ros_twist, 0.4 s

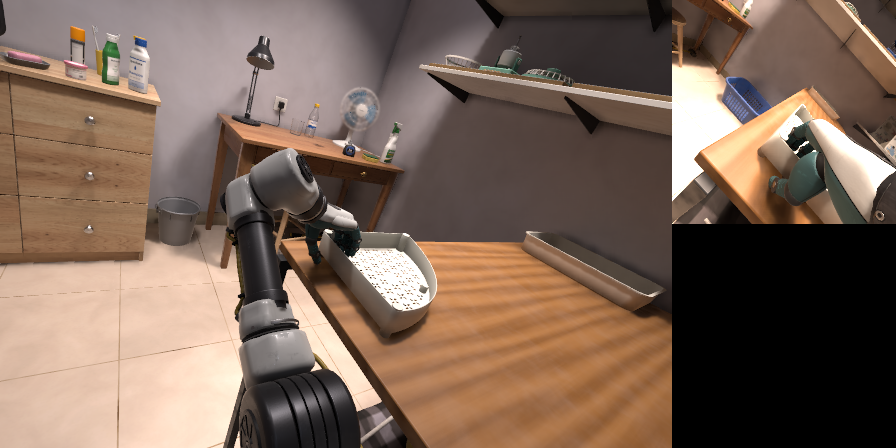R 748 -426 786, -2 -31 -95, 22 -93 30, 37, tips 16 20 124, 21 74 125, 6 71 125, -13 72 123, -28 72 110. Base. Head -38 -2. Camera 330 -57 1072, 70 -61 -37, -53 -79 31

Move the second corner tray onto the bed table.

twist: {linear: {x: -0.001, y: 0.001, z: 0.007}, angular: {x: 0.00, y: 0.00, z: 0.00}}
gripper: {position: 0.040}
thumb: {thumb_x: 0.000, thumb_y: 0.000, thumb_z: 0.000}
index: {index_x: 0.000, index_y: 0.000, index_z: 0.000}
middle: {middle_x: 0.000, middle_y: 0.000, middle_z: 0.000}
ring: {ring_x: 0.000, ring_y: 0.000, ring_z: 0.000}
little: {little_x: -0.001, little_y: 0.004, little_z: -0.002}
cmd_vel: {linear: {x: 0.000, y: 0.000}, angular: {z: 0.000}}
head: {pan: 0.00, tilt: 0.00}
